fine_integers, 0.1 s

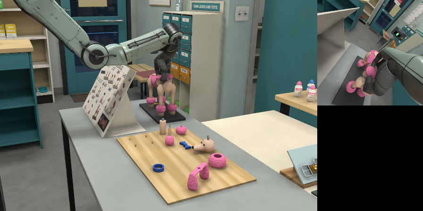R 662 199 958, 1 0 -100, 6 100 0, 17, tips 22 31 128, 24 81 128, 8 54 76, -13 52 68. Camera 206 -1209 1327, 29 90 -32, 95 -30 0
66240,19891,95819,942,31296,61,1726,2171,3087,12756,2360,8083,12836,783,5363,7617,-1350,5151,6789

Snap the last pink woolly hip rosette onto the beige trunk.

66204,19859,95918,949,31358,10,252,2243,4094,12564,2478,6989,12532,781,5365,7606,-1348,5105,6830
